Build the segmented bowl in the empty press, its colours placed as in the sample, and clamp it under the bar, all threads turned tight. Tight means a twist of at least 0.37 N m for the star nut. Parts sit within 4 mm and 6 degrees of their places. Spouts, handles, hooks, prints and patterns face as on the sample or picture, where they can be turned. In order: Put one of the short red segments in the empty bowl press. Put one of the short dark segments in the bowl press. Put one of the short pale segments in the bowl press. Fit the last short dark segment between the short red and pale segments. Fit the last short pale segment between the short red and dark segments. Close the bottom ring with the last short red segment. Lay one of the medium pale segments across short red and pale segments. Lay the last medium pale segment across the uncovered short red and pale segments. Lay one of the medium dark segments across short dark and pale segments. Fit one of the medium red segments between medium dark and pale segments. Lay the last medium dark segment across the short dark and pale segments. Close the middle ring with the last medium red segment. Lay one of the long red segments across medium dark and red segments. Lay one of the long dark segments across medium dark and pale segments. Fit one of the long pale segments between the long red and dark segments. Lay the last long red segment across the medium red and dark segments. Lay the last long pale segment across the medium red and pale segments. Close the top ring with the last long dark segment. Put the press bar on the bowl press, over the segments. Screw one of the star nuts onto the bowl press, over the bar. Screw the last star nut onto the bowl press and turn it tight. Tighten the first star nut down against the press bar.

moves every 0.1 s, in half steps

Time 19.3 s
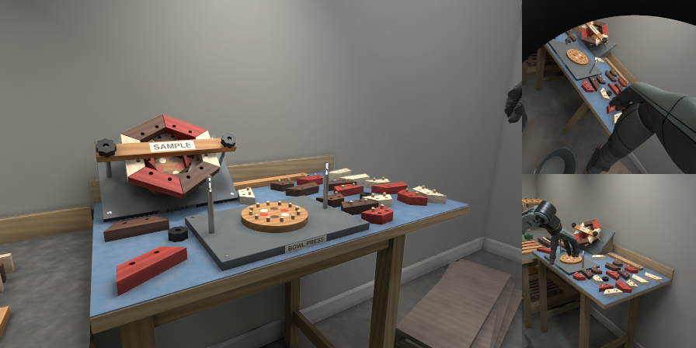C512 R652502404500600500422500562115t519487648i527625649m505626650r484626645e614468338

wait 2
Ri501500500m501500500r500488501
Ri502500500m502500500r500451492
Ri503500500m502500500r502430465
Rm502500500r503439437
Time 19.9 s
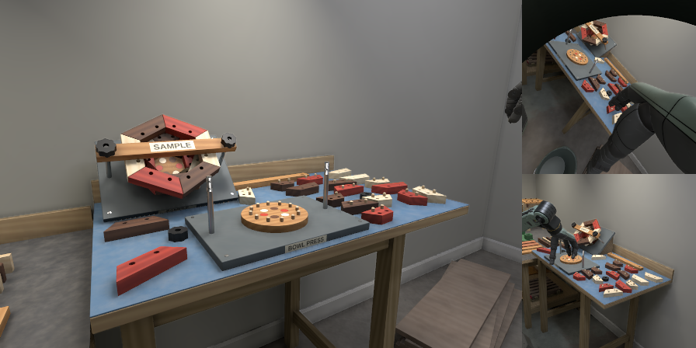C512 R652502404500600500422500562115t519487648i529625649m507626650r483577636e614468338

Rr504471444
hold
Rr500500491
hold
